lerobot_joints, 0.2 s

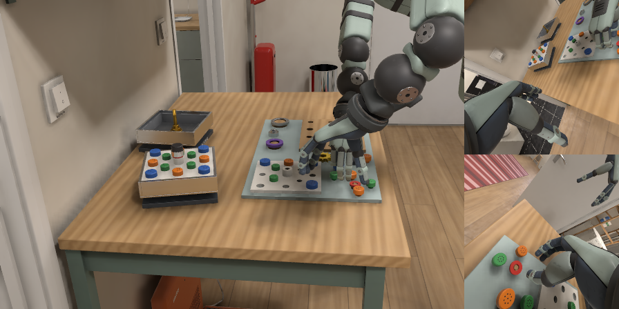R joints 115 8 50 114 14 6 -66, 383 77 57, 0 -1 -100, 22 97 -1, 28, tips 13 19 105, 20 60 105, 5 60 105, -9 34 55. L joints 143 0 -59 124 -68 -7 -49, 415 339 182, 1 0 -100, -90 44 -1, 81, tips 13 10 103, 18 -89 104, 3 -89 105, -11 -90 102. Torso joints 735. Base. Camera 439 1123 563, 17 -90 -40, -98 -16 -5
{"right_j1.pos": 115.2, "right_j2.pos": 7.9, "right_j3.pos": 49.9, "right_j4.pos": 114.0, "right_j5.pos": 14.5, "right_j6.pos": 6.1, "right_j7.pos": -65.6, "right_grip.pos": 35, "right_thumb_x.pos": 12.6, "right_thumb_y.pos": 19.4, "right_thumb_z.pos": 104.5, "right_index_x.pos": 20.2, "right_index_y.pos": 59.9, "right_index_z.pos": 105.2, "right_middle_x.pos": 5.0, "right_middle_y.pos": 60.4, "right_middle_z.pos": 105.3, "right_ring_x.pos": -8.5, "right_ring_y.pos": 33.7, "right_ring_z.pos": 55.1, "left_j1.pos": 143.0, "left_j2.pos": -0.2, "left_j3.pos": -58.9, "left_j4.pos": 123.8, "left_j5.pos": -68.2, "left_j6.pos": -6.8, "left_j7.pos": -49.1, "left_grip.pos": 100, "left_thumb_x.pos": 12.6, "left_thumb_y.pos": 10.3, "left_thumb_z.pos": 103.3, "left_index_x.pos": 17.8, "left_index_y.pos": -89.0, "left_index_z.pos": 104.3, "left_middle_x.pos": 3.3, "left_middle_y.pos": -89.5, "left_middle_z.pos": 105.3, "left_ring_x.pos": -10.6, "left_ring_y.pos": -90.1, "left_ring_z.pos": 102.1, "t1.pos": 734.9, "forward.pos": 0.0, "left.pos": 0.0, "turn_left.pos": 0.0}

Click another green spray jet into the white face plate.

{"right_j1.pos": 115.5, "right_j2.pos": 10.0, "right_j3.pos": 50.2, "right_j4.pos": 120.7, "right_j5.pos": 14.1, "right_j6.pos": 8.6, "right_j7.pos": -68.3, "right_grip.pos": 35, "right_thumb_x.pos": 12.6, "right_thumb_y.pos": 19.2, "right_thumb_z.pos": 104.4, "right_index_x.pos": 20.3, "right_index_y.pos": 59.7, "right_index_z.pos": 105.2, "right_middle_x.pos": 5.0, "right_middle_y.pos": 60.1, "right_middle_z.pos": 105.4, "right_ring_x.pos": -8.6, "right_ring_y.pos": 33.4, "right_ring_z.pos": 55.3, "left_j1.pos": 143.0, "left_j2.pos": -0.2, "left_j3.pos": -59.0, "left_j4.pos": 123.7, "left_j5.pos": -68.2, "left_j6.pos": -6.9, "left_j7.pos": -49.0, "left_grip.pos": 100, "left_thumb_x.pos": 12.6, "left_thumb_y.pos": 10.3, "left_thumb_z.pos": 103.3, "left_index_x.pos": 17.8, "left_index_y.pos": -89.0, "left_index_z.pos": 104.3, "left_middle_x.pos": 3.3, "left_middle_y.pos": -89.5, "left_middle_z.pos": 105.3, "left_ring_x.pos": -10.6, "left_ring_y.pos": -90.1, "left_ring_z.pos": 102.1, "t1.pos": 734.1, "forward.pos": 0.0, "left.pos": 0.1, "turn_left.pos": 0.0}
